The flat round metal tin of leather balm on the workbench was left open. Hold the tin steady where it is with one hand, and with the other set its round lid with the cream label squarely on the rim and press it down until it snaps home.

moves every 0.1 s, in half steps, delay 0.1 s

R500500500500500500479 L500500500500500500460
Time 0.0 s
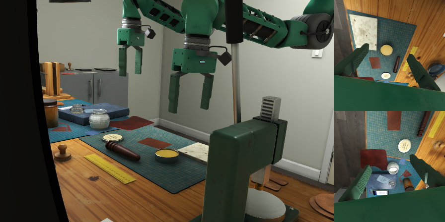C514 R471525483500600499466499406104e536474551 L517538417496600500424497436104e605483456

R498498498498504500500 L500498500500510502460
R496496494496510498500 L500494502500528504460
R493492486494520498500 L498488502502554506500
R491490480490530497500 L498482504500580508500
R487486475488536497500 L496476502499598512460
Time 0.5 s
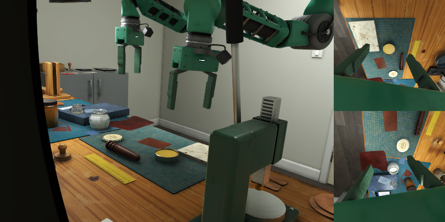C514 R470524482501600496457497410086e536473551 L517537417493600502410495458096e605483456

R487484475486540495500 L498476506499608514460
R486484473486540493500 L496474504497610516460
R485486473486540493500 L496474504495612520460
R482486471486540493500 L496474506491612523460
R484486471485542491500 L498474506489612523460
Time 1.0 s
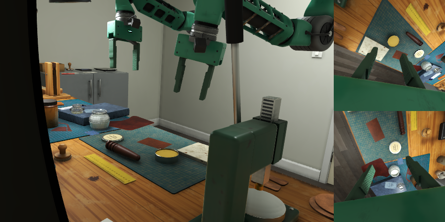C514 R467520476503599485431491428083e534472548 L516531418485599509409483539058e607484457

R484486471485540489500e496496496 L498474506487610523464e502512500
R484488471485540487500e489500491 L496474504485610525500e500508500
R485492473487540487500 L496474504483610527500
R482490471487540487500 L498474506482610529500
R484492471487536487500 L496476506482602529500
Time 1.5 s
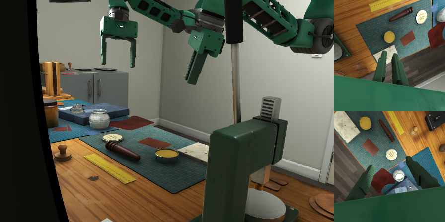C514 R462517468505595471408493462083e531472546 L515524419476595517495481598014e608486457

R487494475487532487500 L498478506482590529500
R489496481491526488500 L498482506483572523500
R491498486494518492500 L500488506489550517500
R495498490496510496500 L498494504494528508500
R498500496
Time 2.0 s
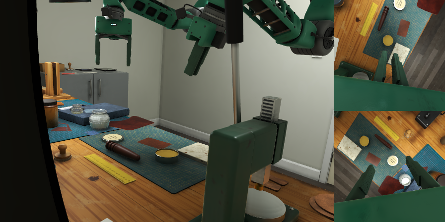C514 R459516462506592462401500484083e529471544 L515519421469592522557499582014e609487458

hold
L500500500500500500500
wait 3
R500502500 L500504500
R500510500e500512500 L500510500
R500522500e500524500 L500522500
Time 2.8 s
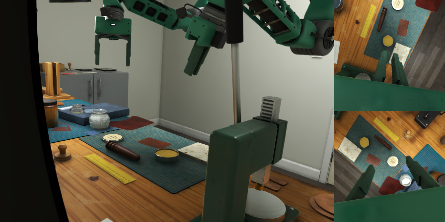C514 R459516462506592461401500485083e529471544 L515519421469592523559500580014e609487458

R502534500e500536500 L500532500e500542500
R502542500e500544500 L500542500e500552500
R500552502e500554500 L500552500e500558500
R498558500e500558500 L500558500e502558500
R500566500e500558500 L500568500e504558502
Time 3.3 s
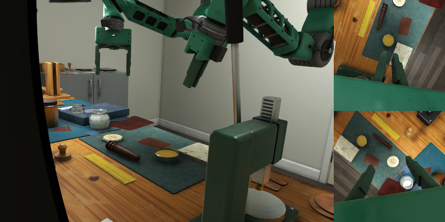C514 R459525462506592461401500485083e529480544 L515528421469592523559500580014e609497458

R500564500e500554500 L500562500e504554502
R500554500e500550500 L502554500e502550502
R500548500e500548500 L500546500e502548500
R500546500e500548500 L500548500e500548500
R500546500e500548500 L500548500e500548500
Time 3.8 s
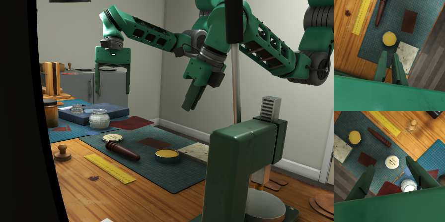C514 R459540462506592461401500485083e529494544 L515543421469592523559500580014e609511458

R500548500e500548500 L500548500e500548500
R500546500e500546500 L500546500e500548500
R500546500e500546500 L500546500e500548500
R500548500e500548500 L500548500e500548500
R500550500e500550500 L500548500e500548500
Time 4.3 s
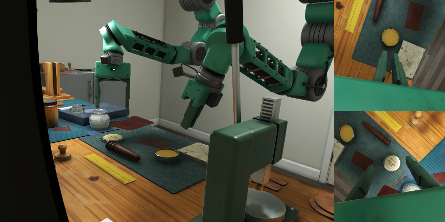C514 R459552462506592461401500485083e529506544 L515555421469592523559500580014e609523458

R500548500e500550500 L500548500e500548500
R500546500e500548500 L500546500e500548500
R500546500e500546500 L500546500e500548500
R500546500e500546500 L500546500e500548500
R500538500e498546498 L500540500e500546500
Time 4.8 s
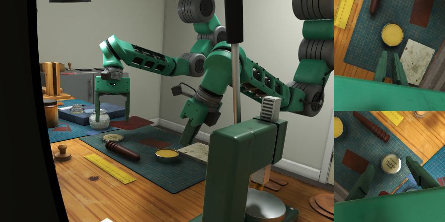C514 R459564462506592461401500485083e529518544 L515567421469592523559500580014e609535458

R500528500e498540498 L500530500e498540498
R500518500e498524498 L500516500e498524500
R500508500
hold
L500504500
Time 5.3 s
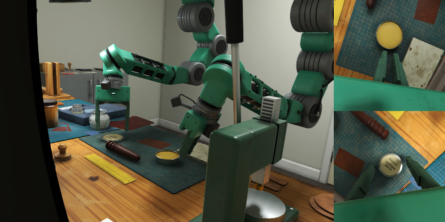C514 R459570462506592461401500485083e529526544 L515573421469592523559500580014e609543458

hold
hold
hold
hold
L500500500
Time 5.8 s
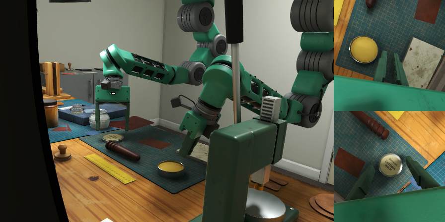C514 R459570462506592461401500485083e529526544 L515573421469592523559500580014e609543458

hold
R500504500 L502500494500496500500
R502506500 L503500486500490500500
R502512500 L507500474500482500500
R502516500 L512500461500474500500
R500520500 L513500453500468500500
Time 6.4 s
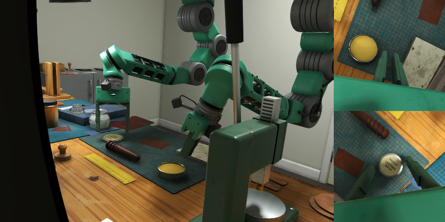C514 R459571462506592461401500485083e530526544 L515573418468592521554500584014e609543458

R500520500 L515500449498466500500
R500520500 L513500451498466500500
R500518500500500500460 L512500455500470500500
R500516502500500500460 L508500466500476500500
R500510500500500500460 L505500476500484500500
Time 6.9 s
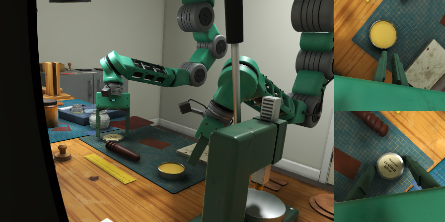C514 R460576462506592461401500485083e530527545 L519573407464592511529500596014e610543459

R500506500 L503500488498490500500
R500502500500500500460
R500500500500500500490
R500500500500500500490
R500500500500500500490
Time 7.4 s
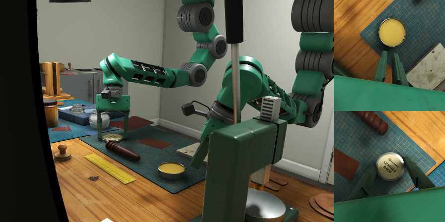C514 R459578462506592461401500485074e530527545 L520573403463592507521501598014e611543459

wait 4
R502486498500494500500 L500502500
R508468494500488500500 L498504498
R521452477500478500500 L498508498
R538448458502470500500 L496510498
R551456439500466500500 L498512500502500500500
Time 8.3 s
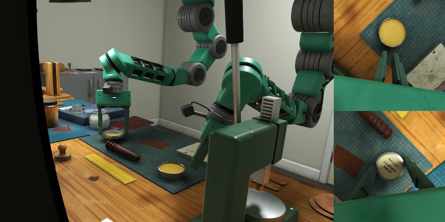C514 R461572461509592462403500477073e529526544 L519574403463592507521501598014e610543459

R560468429500464500500 L496512500
R566484424500464498500 L496512500
R566490422500462498500 L496512500
R566498422500462500500 L496512500
R566502422500464500500 L494512500
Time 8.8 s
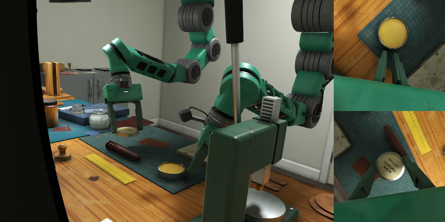C514 R474565445519592466413500451073e522523536 L518577403463592508521500598014e610543459

R566506422498464500500e481500449 L492512502
R566506424498464498500e483500445 L492510502e498506498
R560508431500466500500 L492508502500502502500e498498498
R551504439500472500500 L492504502e498494498
R538506456498478500500 L494504502e498498498
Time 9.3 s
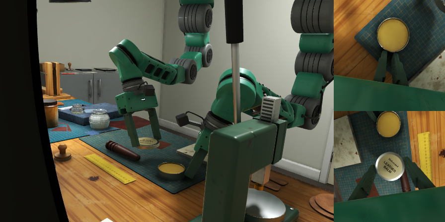C514 R492567424529592475435501424073e518522523 L517580404463592508521500598014e610544458

R525504473498486500500 L494504502e498500498
R511502489 Le498500498
hold
hold
hold
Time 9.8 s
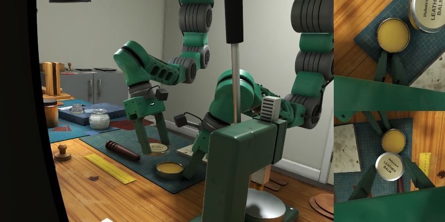C514 R498568418532592478444500417073e517521517 L515580404462592509522500598014e610544458

hold
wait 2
R509500485 L500502500
R520498471
R532498454
R537498448
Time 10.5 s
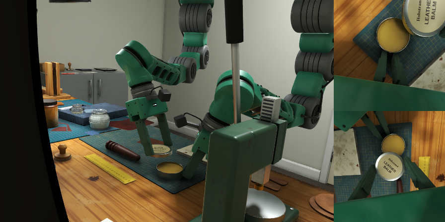C514 R500567415532592478444500417073e517520515 L515581404462592509522500598014e610544458

R535506450
R530514456
R519522473
R507522490
R502520500
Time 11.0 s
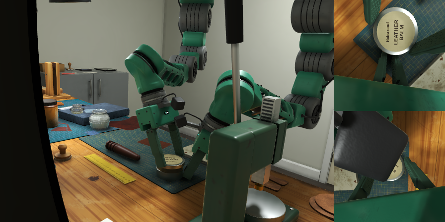C514 R508570404532592478444500417073e517519507 L516580404462592508522500598014e610544458

R500514502
R500514500 L498500500
R500516500 L496500500
hold
L496500502
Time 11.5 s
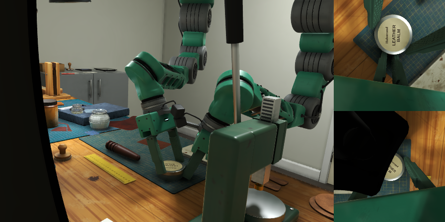C514 R508574404532592478444500417074e517520508 L515581404462592509522500598014e610544458

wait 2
R502508500 L494500504
R504512502 L492500504
R506516502 L490498507
R508518502
R508522504 L488498509
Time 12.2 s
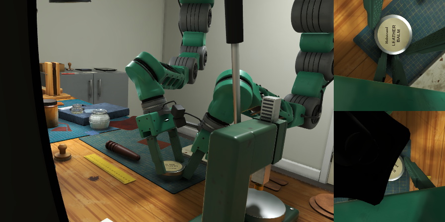C514 R508574404531592478443500418073e517520508 L515581404463593508521500598014e609544458

R508526504
R508526504
R508526504
hold
hold
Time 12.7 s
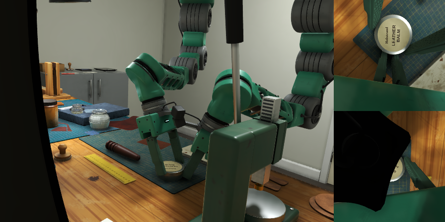C514 R508575404531592478444499417074e517520508 L515581404464593508521500598013e609543458

R508522506502500498500
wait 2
R504512504502500498517 L496498504
R502504502 L504498500
R500502502
hold
R500496498
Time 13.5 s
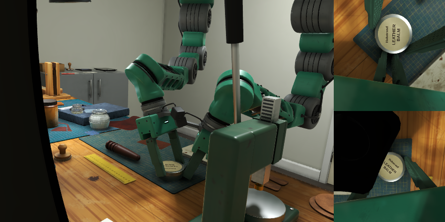C514 R508575404532592479444501417080e517520508 L516580404462592509522500598014e610544458

hold
hold
hold
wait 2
R500488500 L508490500
R498472502 L516478499500500500540
